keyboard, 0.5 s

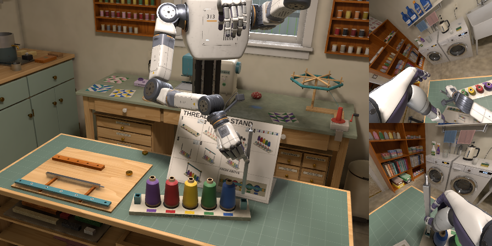R 222 617 1116, 57 82 -3, -4 0 -100, 1, tips 15 36 124, 16 58 126, 6 45 63, -10 43 56, -22 41 51. L 134 205 1212, 0 100 0, -16 0 99, 96, tips 15 12 123, 21 -106 124, 4 -106 125, -13 -107 122, -28 -104 102. Base. Camera 840, 1 40 92, 100 -2 0

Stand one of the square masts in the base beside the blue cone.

R> f16 x1
